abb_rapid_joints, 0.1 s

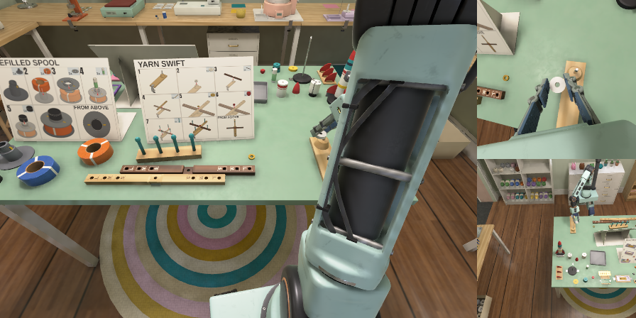R joints 13 21 -29 110 49 45 93, 509 -239 128, 46 12 -88, 23 -97 -1, 37. Torso joints 262. Base. Camera -2 122 597, 67 -11 -74, -16 -99 0
MoveAbsJ [13.2,21.1,-29.5,109.6,49.2,45.3,93.3], vmax, fine, tool0;
g_MoveTo 36.7;
Set_torso [261.8];
Set_base [0.0,0.0,0.0];

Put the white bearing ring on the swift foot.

MoveAbsJ [16.8,24.2,-30.4,104.7,49.4,48.4,92.4], vmax, fine, tool0;
g_MoveTo 26.0;
Set_base [0.1,0.1,0.0];
